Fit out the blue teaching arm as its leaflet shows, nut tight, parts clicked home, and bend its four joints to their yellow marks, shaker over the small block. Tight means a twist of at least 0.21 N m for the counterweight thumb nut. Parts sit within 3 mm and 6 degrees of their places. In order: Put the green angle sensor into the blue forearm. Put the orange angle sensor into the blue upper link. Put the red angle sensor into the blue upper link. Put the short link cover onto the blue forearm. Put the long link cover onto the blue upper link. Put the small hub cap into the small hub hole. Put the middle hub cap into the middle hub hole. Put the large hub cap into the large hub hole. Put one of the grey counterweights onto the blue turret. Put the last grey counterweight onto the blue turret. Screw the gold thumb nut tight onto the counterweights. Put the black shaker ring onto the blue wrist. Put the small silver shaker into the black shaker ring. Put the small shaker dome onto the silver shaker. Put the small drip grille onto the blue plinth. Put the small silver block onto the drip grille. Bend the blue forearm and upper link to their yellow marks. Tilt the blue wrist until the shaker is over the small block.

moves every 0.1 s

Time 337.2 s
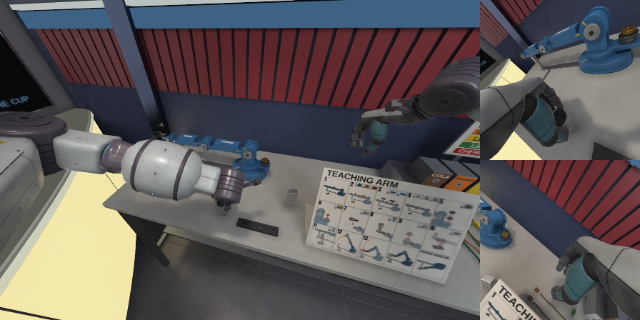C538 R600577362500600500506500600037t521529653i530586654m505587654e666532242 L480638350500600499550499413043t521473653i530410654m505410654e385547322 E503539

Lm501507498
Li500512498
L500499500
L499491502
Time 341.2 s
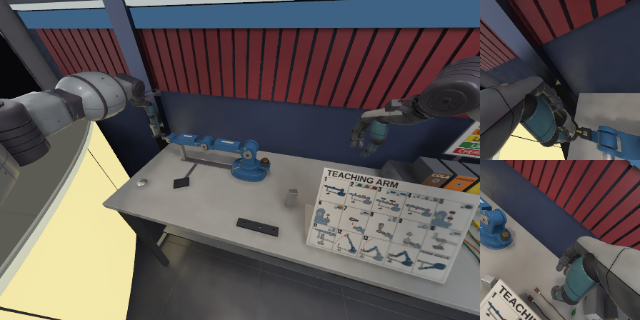C538 R600577362500600500506500600037t521529653i530586654m505587654e666532242 L377601457501600499538499407043t521474653i530410655m506410654e378538318 E503539

hold
Le500497500
L499502499502500499500
L499503498503500498500
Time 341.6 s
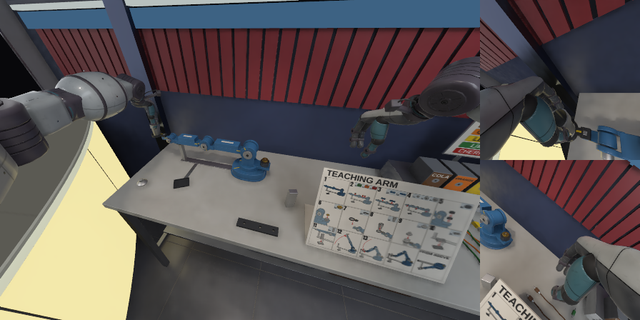C538 R600577362500600500506500600037t521529653i530586654m505587654e666532242 L377601457501600500538500407043t521474653i530410655m506410654e377538318 E503539

L498505496504499498500
L499506498503500498500
L499507499
L501507500
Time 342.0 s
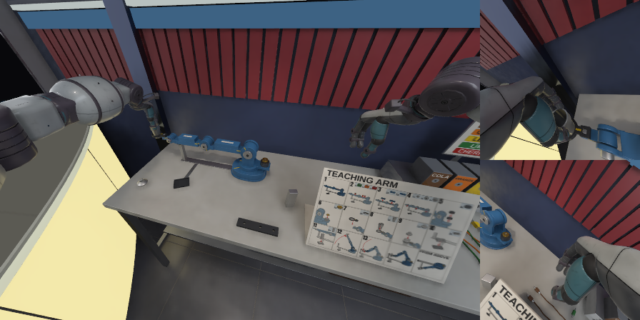C538 R600577362500600500506500600037t521529653i530586654m505587654e666532242 L376603456503600504538502408043t521474653i530410655m506410654e374539315 E503539

L501506500
L500506501
L500507501
L501507501
